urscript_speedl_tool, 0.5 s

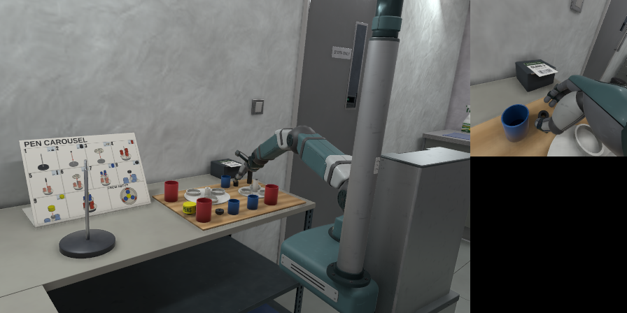R 43 516 1690, -53 82 23, 28 -9 96, 38, tips 15 21 124, 21 73 125, 4 74 125. Camera 564, 2 24 97, 100 -7 0

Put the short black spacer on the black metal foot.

speedl(in_tool([-0.020, -0.005, 0.029, 0.00, 0.00, 0.00]), a=5)
rq_move(154)
set_thumb([0.000, 0.000, 0.000])
set_index([0.000, 0.000, 0.000])
set_middle([0.000, 0.000, 0.000])
